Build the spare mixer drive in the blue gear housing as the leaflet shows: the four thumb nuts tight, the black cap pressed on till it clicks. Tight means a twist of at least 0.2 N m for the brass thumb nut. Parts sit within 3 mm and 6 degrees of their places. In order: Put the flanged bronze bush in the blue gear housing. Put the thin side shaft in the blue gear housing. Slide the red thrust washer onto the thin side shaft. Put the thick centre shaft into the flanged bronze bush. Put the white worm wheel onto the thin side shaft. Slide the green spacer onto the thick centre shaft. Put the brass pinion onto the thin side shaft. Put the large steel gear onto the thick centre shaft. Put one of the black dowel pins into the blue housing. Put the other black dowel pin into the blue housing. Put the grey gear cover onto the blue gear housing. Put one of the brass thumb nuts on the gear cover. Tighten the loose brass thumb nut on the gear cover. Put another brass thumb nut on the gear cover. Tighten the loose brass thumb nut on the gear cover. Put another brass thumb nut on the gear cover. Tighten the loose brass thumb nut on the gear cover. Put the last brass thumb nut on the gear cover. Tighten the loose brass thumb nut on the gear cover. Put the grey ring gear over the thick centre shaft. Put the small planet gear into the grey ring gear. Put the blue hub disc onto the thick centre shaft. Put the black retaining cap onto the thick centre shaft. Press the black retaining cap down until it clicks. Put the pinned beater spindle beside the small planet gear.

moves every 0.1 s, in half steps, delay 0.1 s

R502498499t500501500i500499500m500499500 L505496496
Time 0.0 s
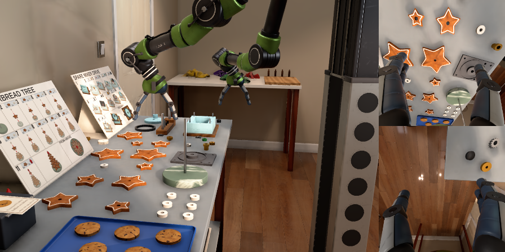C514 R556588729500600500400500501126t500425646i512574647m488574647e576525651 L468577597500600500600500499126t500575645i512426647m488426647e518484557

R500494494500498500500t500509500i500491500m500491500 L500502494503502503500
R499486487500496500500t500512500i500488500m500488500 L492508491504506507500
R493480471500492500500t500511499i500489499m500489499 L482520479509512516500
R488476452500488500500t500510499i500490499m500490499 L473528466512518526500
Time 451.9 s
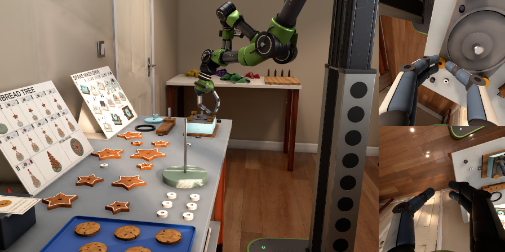C514 R546533747497600504467503406026t500477645i512521646m488521646e607524694 L524589683531595498405531503011t500514645i512487647m488487647e577512618

L505498509504630502500
L504498505504584502500
hold
hold
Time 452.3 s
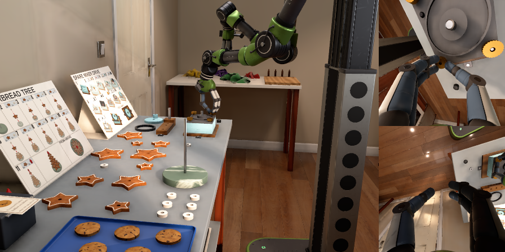C514 R546533747497600504467503406026t500477645i512521646m488521646e607524694 L525589684523595480427530561011t500514645i512487647m488487647e577512618

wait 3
Lm500510496
Lt500493497i500507497m500506497
L502500499t500500499i500500498m500500498
Lt500505500i500496499m500496499
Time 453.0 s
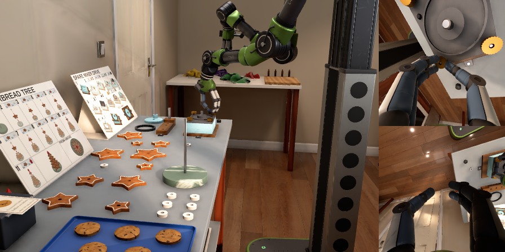C514 R546533747497600504467503406026t500477645i512521646m488521646e607524694 L525589684523595480429530563011t500514645i512486647m488486647e577512618

Li500496500m500496500
Lt500505501i500496500m500496500
L503498497500496500500t500502500i500498500m500498500
L502498496500472500500
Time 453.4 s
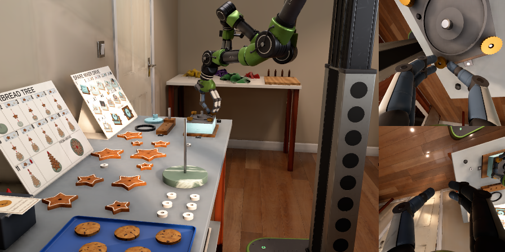C514 R546533747497600504467503406026t500477645i512521646m488521646e607524694 L525589684523595480429530563020t500519645i512482647m488482647e577512618

L499498493500444500500
L499498490500406500500
L498500486500376500500
L498500486498356501500
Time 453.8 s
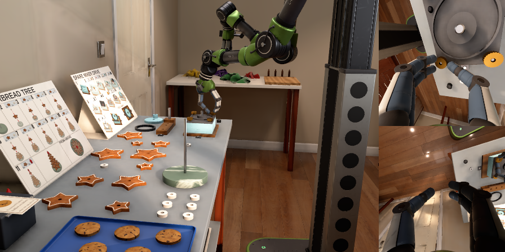C514 R546533747497600504467503406026t500477645i512521646m488521646e607524694 L525589684528595489412531536021t500519645i512482646m488482646e577512618

L501498486498346501500
L502498487498344501500t500500501
L505500488498344501500
L506500489498344501500
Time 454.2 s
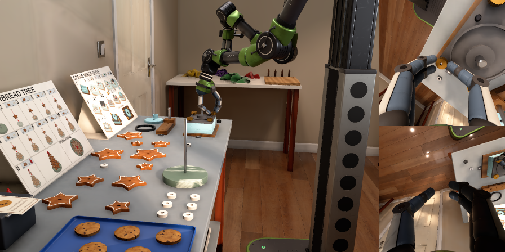C514 R546533747497600504467503406026t500477645i512521646m488521646e607524694 L525589682528595514415531458020t500519645i512482646m488482646e578513617

L509500489498344501500
L513500491498344501500
L515500492497344500500
L516500497499344498500t500502500
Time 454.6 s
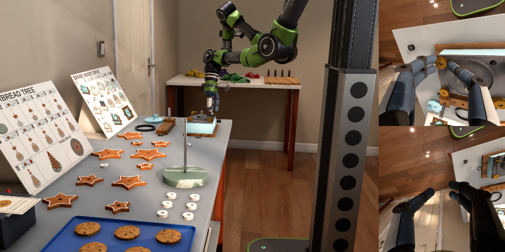C514 R546533747497600504467503406026t500477645i512521646m488521646e607524694 L526589682506595530478531407019t500518645i512482646m488482646e579514615

L513498499499344498500
L513498502499344498500
L511498504499344498500t500499500
L510498505499344498500t500499500
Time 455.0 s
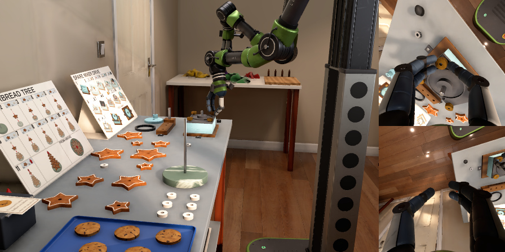C514 R546533747497600504467503406026t500477645i512521646m488521646e607524694 L527589682481595524557531424021t500520645i512482646m488482646e580514615

L508498506500344497500
L507498508502344499500
L505498509502342499500
L502498509502342499500
